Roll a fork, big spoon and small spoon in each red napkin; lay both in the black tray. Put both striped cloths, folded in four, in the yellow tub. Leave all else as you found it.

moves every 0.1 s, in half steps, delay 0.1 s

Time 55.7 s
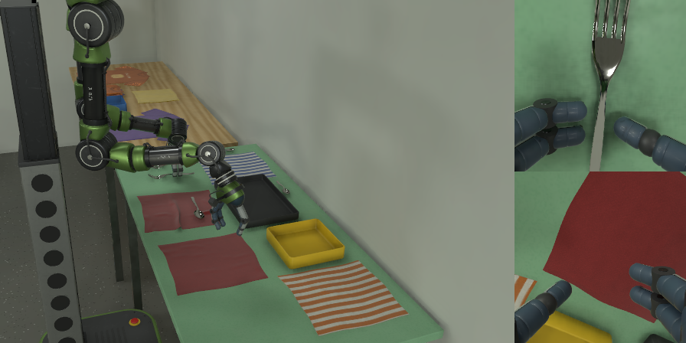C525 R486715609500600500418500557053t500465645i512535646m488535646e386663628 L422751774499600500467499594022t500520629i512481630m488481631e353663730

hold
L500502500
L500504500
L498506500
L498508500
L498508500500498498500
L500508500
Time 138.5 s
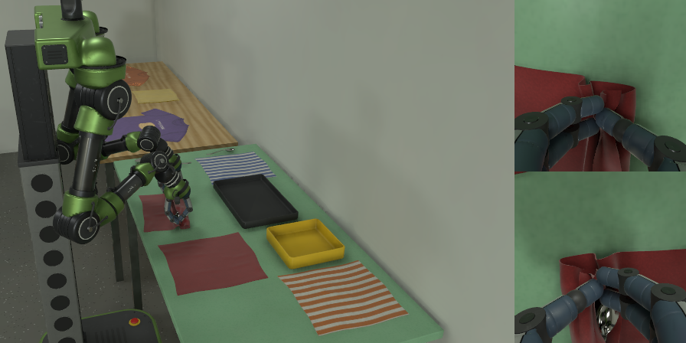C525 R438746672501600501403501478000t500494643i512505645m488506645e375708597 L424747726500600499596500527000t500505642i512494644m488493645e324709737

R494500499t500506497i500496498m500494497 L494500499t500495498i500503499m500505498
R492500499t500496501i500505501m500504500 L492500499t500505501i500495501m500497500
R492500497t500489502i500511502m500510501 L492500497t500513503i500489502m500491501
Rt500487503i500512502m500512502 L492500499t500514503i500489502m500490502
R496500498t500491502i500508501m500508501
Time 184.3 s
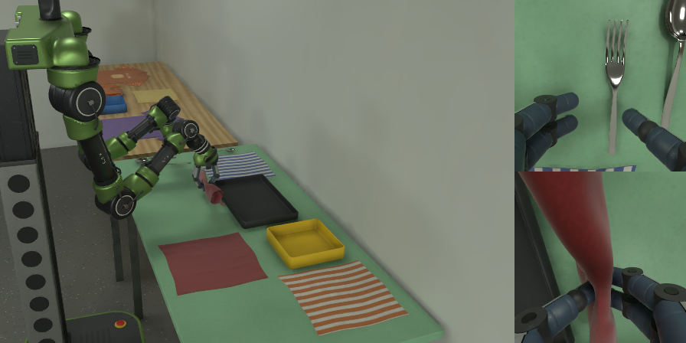C525 R462728704500600500404500471000t500494644i512509646m488508646e393712642 L411735793500600500471500596040t500529645i512472647m488472647e350715733

R549496508
R552496510
R554496509
R556496511
R558496511
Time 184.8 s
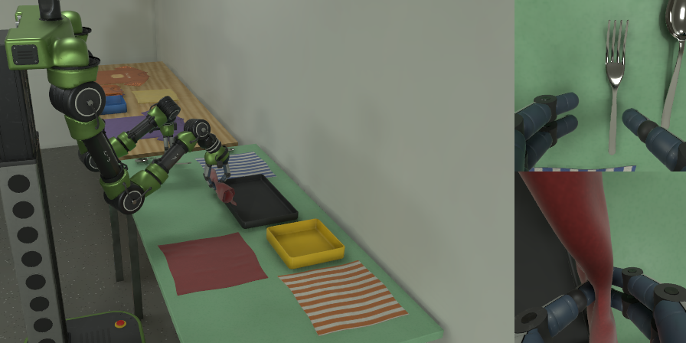C525 R471728706500600500404500471000t500494644i512509646m488508646e398710645 L411735793500600500471500596040t500529645i512472647m488472647e350715733

R558496513
R560496513
R560498515
R560502515
R561508517
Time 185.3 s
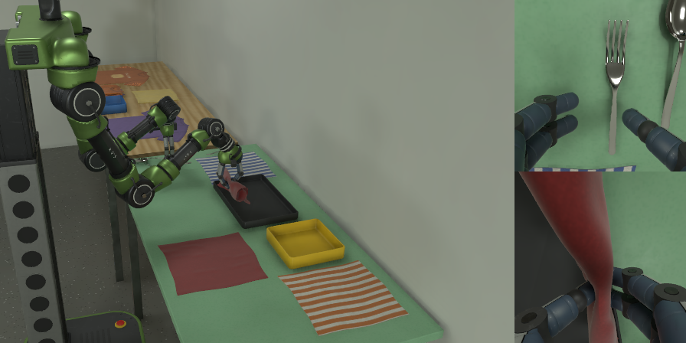C525 R483728708500600499404500471000t500494644i512509646m488508646e406707650 L411735793500600500471500596040t500529645i512472647m488472647e350715733

R558514515
R557520517
R554524515
R552526516
R548526516
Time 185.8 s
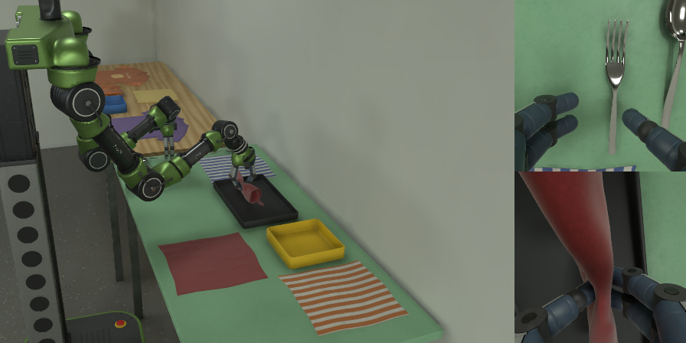C525 R495732712500600499404500471000t500494644i512509646m488508646e414702654 L411735793500600500471500596040t500529645i512472647m488472647e350715733

R544526517
R540526515
R538526513
R536524514
R536522512
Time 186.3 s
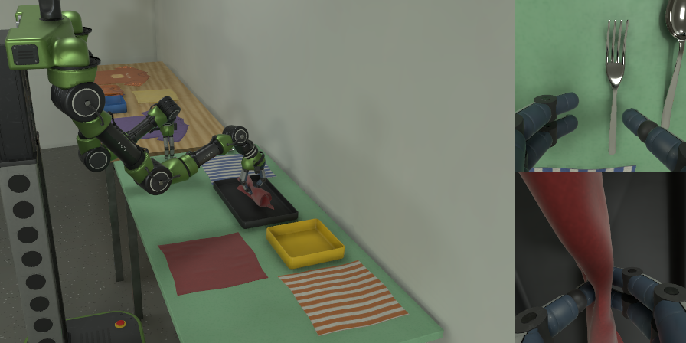C525 R504737715500600499404500471000t500494644i512509646m488508646e419698657 L411735793500600500471500596040t500529645i512472647m488472647e350715733

R534520512
R531518510
R530514510
R528512511
R528510511
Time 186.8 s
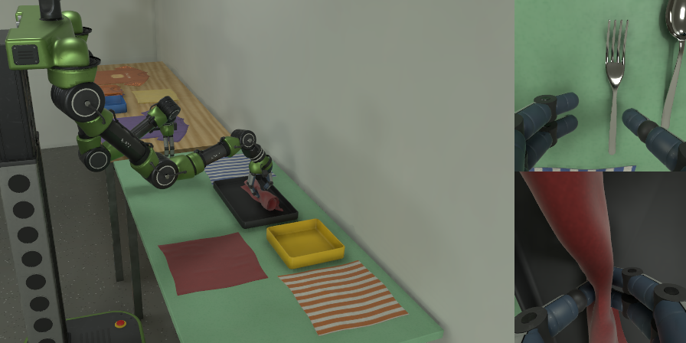C525 R510742718500600500404500471000t500494644i512509646m488508646e424694660 L411735793500600500471500596040t500529645i512472647m488472647e350715733

R525510509
R519506506
hold
hold
hold
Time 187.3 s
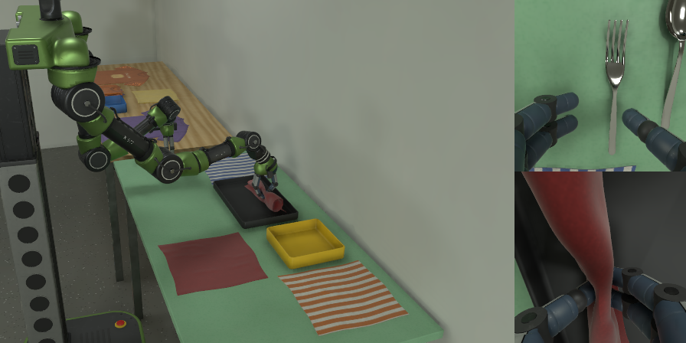C525 R515743720500600500404500471000t500494644i512509646m488508646e428690662 L411735793500600500471500596040t500529645i512472647m488472647e350715733

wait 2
R498500498
R500502498
R500504498
R500504498
R500504498
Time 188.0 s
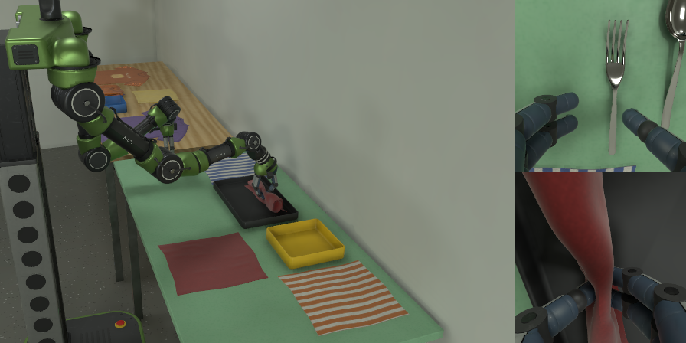C525 R515744720500600500404500471000t500494644i512509646m488508646e428690662 L411735793500600500471500596040t500529645i512472647m488472647e350715733

R500506498
R500506498
R500506498
R500506498
R500508498500502500500
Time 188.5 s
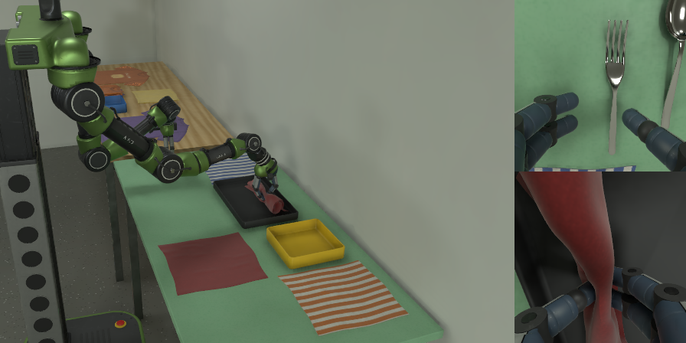C525 R515745720500600500404500471000t500494644i512509646m488508646e429689662 L411735793500600500471500596040t500529645i512472647m488472647e350715733

R498498498500500500500
Rt500514493
hold
hold
hold
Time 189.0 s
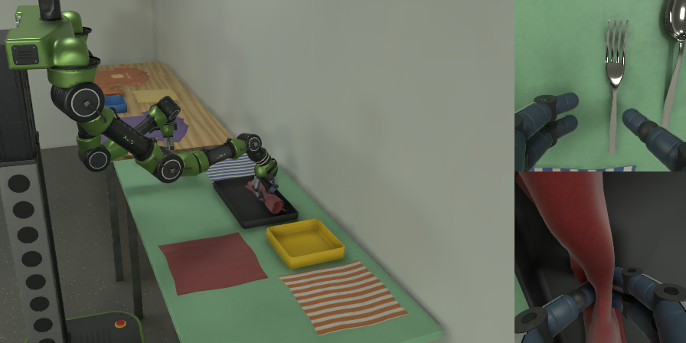C525 R515746720500600500404500471000t500494644i512509646m488508646e429689662 L411735793500600500471500596040t500529645i512472647m488472647e350715733

hold
hold
hold
Rt500512494i500490495m500489495
R500498498502502500500t500502498i500497498m500497498
Rt500492501i500504500m500505500
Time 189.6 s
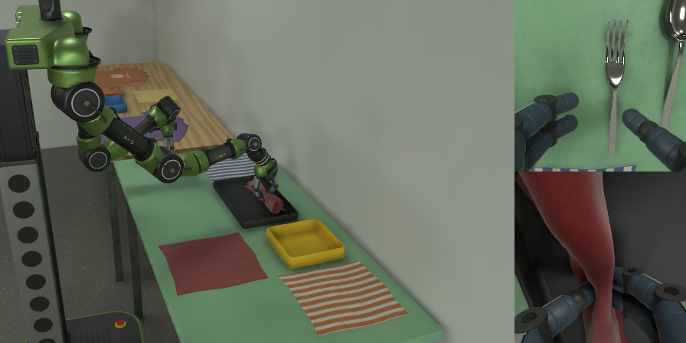C525 R515746720500600500404500471000t500494644i512509646m488508646e429689662 L411735793500600500471500596040t500529645i512472647m488472647e350715733

Rt500490502i500506501m500508501
R498498498500500500500t500490502i500507501m500508501
Rt500493501
Rt500498500i500502500m500502500
hold
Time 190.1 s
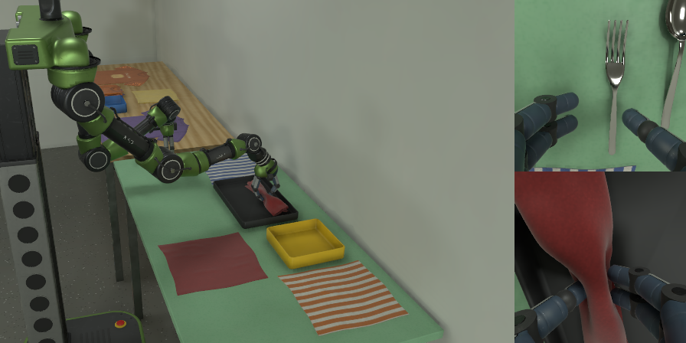C525 R515746720500600500404500471017t500482646i512516647m488516647e429689662 L411735793500600500471500596040t500529645i512472647m488472647e350715733

Rt500494500i500508500m500507500
R500496496
Ri500506500
hold
R498498498
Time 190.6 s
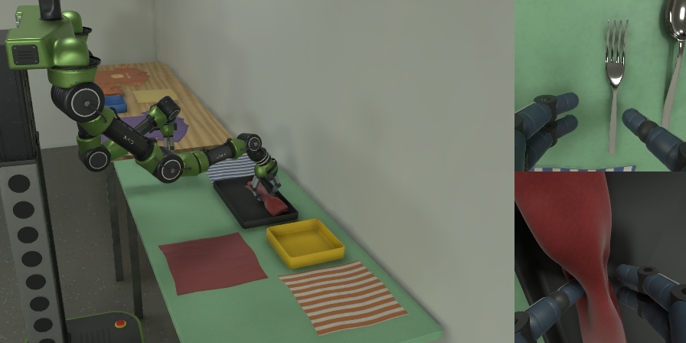C525 R515745720500600500404500471029t500476646i512523647m488523647e429689662 L411735793500600500471500596040t500529645i512472647m488472647e350715733

hold
Rt500493500i500506500m500506500
R498496498
hold
hold
hold
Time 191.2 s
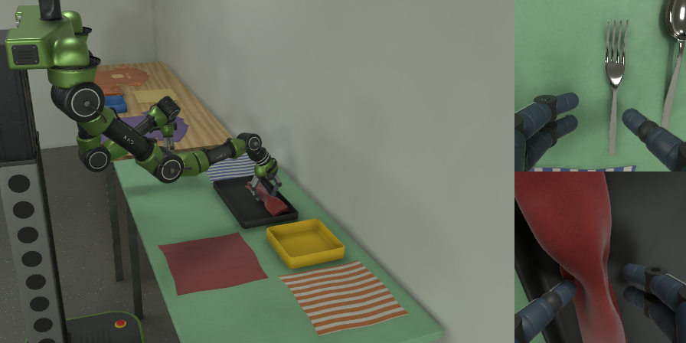C525 R515745720500600500404500471043t500469646i512529647m488529647e429689662 L411735793500600500471500596040t500529645i512472647m488472647e350715733

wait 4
R498490498t500499500i500501500m500502500
R498482498i500502500
R498472498
R500464498
R497458494t500499500
R497456490500502502500
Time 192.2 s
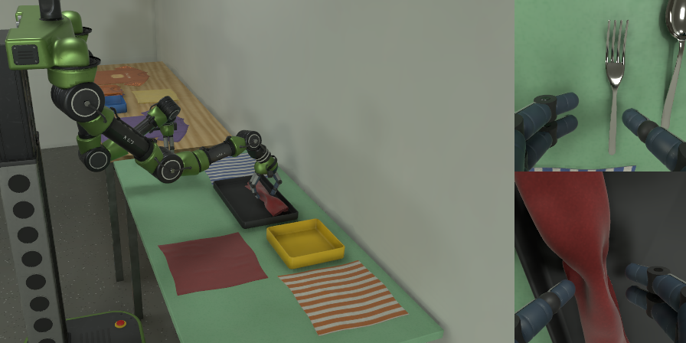C525 R515742720500600500404500471046t500468646i512531647m488531647e429689662 L411735793500600500471500596040t500529645i512472647m488472647e350715733

R494456487
R494460485500504500500
R494464483
R494470483500504500500
hold
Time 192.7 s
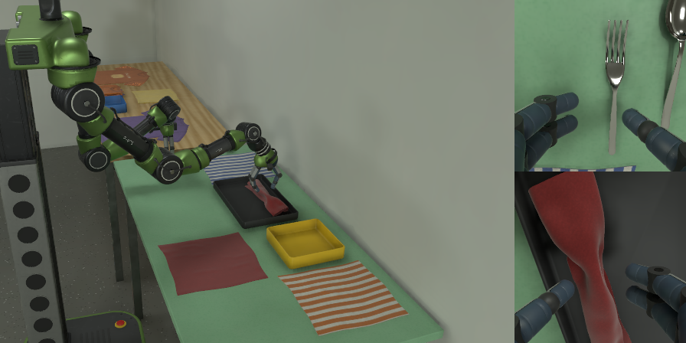C525 R514734718500600500404500473047t500467646i512531647m488531647e428690662 L411735793500600500471500596040t500529645i512472647m488472647e350715733

hold
R498496496
hold
hold
R497492476500502500500t500501500i500499500 L495498505
R498488454500506500500m500499500 L489500509500498500500
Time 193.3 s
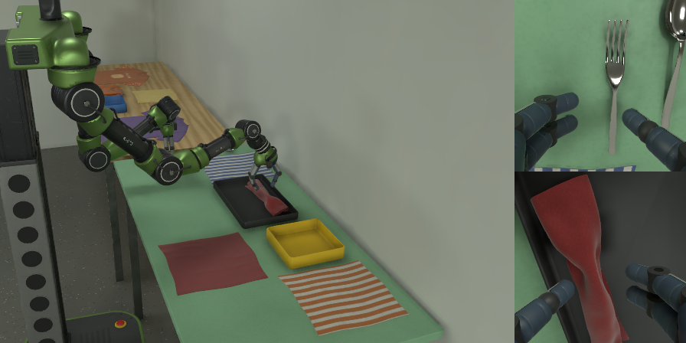C525 R514732716500600500403500474047t500467646i512531647m488531647e428691661 L411735793500600500471500596040t500529645i512472647m488472647e350715733

R498482434500508500500t500505499i500497499m500496499 L484500516500496500500
R499482424500510500500t500503500i500497500m500497500 L484500518
R500480417500510500500t500505498i500496499m500496499 L482500518500496500500
R498480416498512500500t500502500i500498500m500498500 L482500520500496500500
R499478409498512500500t500503500m500498500 L480500521500496500500
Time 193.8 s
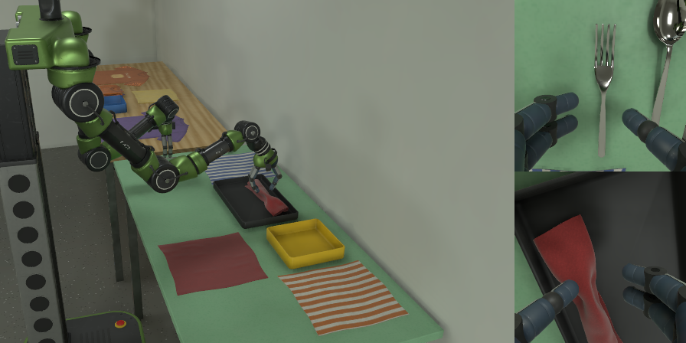C525 R514729703500600501402500480038t500472645i512528646m488527646e426695655 L409735796500600500469500595040t500529645i512472647m488472647e350715734

R496478406498514500500t500506499i500496500m500495499 L481500523502496500500
R497478398500514500500t500501500i500499500m500499500 L481500525502496500500
R497478394500516500500t500505499i500496499m500496499 L479500525502494500500
R498478385500516500500t500499501i500498501m500499501 L479502525500494500500
R497478379498518500500t500502500i500498500m500498500 L479502523
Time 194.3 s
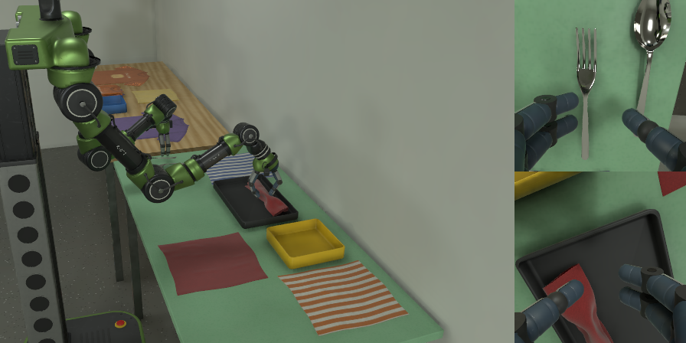C525 R513725684500600500401500489030t500477644i512524646m488524646e423699647 L405736801500600500466500594040t500529645i512472647m488472647e350715734

R496480373498520500500t500500501i500499501m500499501 L481502523500496500500
R496480368498522500500t500503500i500498500m500498500 L480500521500496500500
R495482362500522500500t500508498i500494499m500494499 L482500520
R494484358500522500500t500501500i500499500m500499500 L484502518500496500500
R492488354500524500500t500503499i500497499m500496499 L486502514
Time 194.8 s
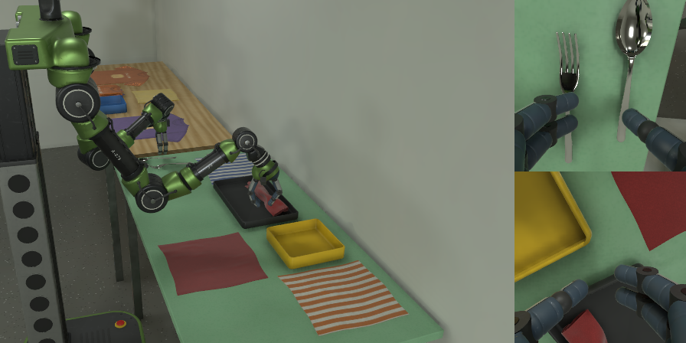C525 R513721659500600500400500503021t500482644i512520646m488520646e421703638 L402736806500600500463500593040t500529645i512472647m488472647e350715735

R492490352498524500500t500498501i500501500m500501500 L485502512502496500500
R491492350498526500500t500498501i500500501 L485502512
R491492350498526500500i500502501 L485502510
R491492350500526500500t500502500i500499500m500498500 L487504510500498500500
R492492352500526500500t500499500i500499500m500500501 L489504509
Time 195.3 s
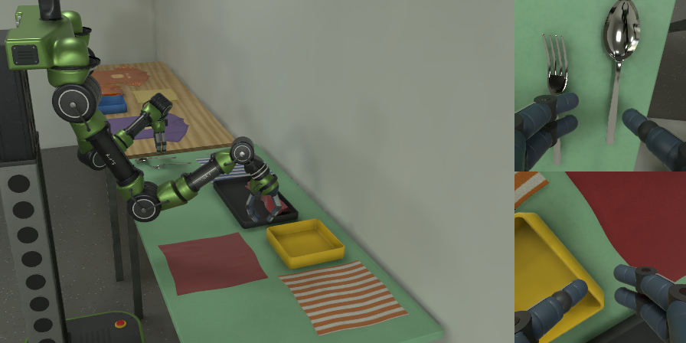C525 R511719630500600500402500520024t500480645i512521647m488520646e419705628 L399737808500600500461500592040t500529645i512472647m488472647e350715736

R490492356500526500500t500499500 L489504509500498500500
R491494360498526500500t500500501 L489502507500498500500
R489494364498526500500i500499500m500499500 L491502507
R490494370498526500500 L491502505500498500500
R489494376500524500500 L493502505
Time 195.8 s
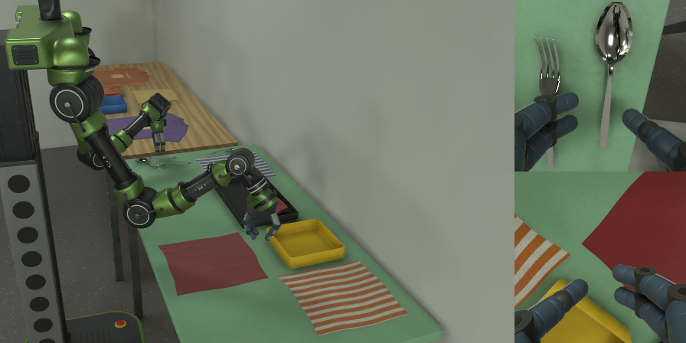C525 R509718602500600500407500537022t500480646i512520647m488520647e418705619 L398738810500600500460500592040t500529645i512472647m488472647e350715736

R489496382500524500500t500500499 L493502505500498500500
R490496388498522500500 L492502503
R491496394498522500500 L494502503
R492496402498520500500 L494502503
R491496408500518500500
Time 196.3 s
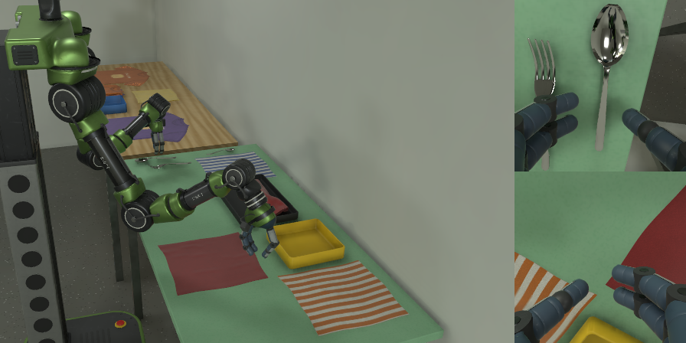C525 R508718580500600500414500551021t500480645i512519647m488519647e420704611 L397738811500600500459500591040t500529645i512472647m488472647e349715736

R489498415500518500500 L496502502
R490498419500518498500 L496502500
R490498421498518498500 L496502500
R491498427498516500500 L496502500
R494498448
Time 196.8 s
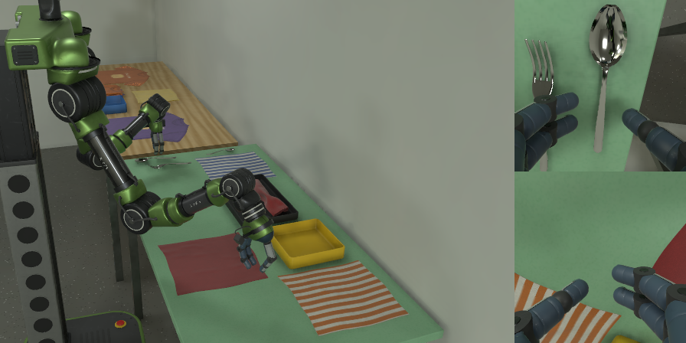C525 R506717563500600500421500561021t500480645i512519647m488519647e422702604 L396739811500600500459500591040t500529645i512472647m488472647e349715736

R497498472
hold
hold
hold
hold
hold
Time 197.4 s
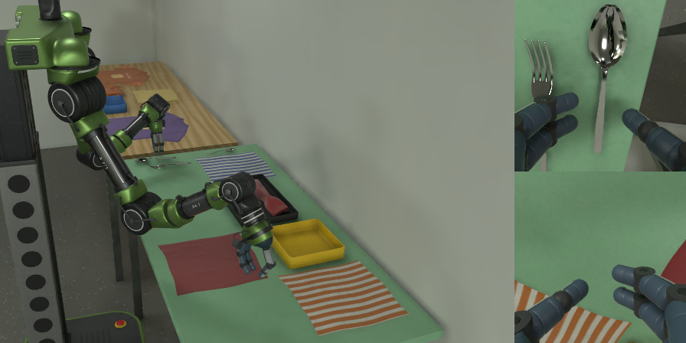C525 R506717558500600500423500564021t500480645i512519647m488519647e422701602 L396739811500600500459500591040t500529645i512472647m488472647e349715736

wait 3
Lt500502501i500498501m500498501
Lt500513504i500487503m500487503
Lt500529504i500472503m500471503
Lt500537500i500461500m500465500
Lt500532496m500468496
Lt500519496i500481496m500480496
hold
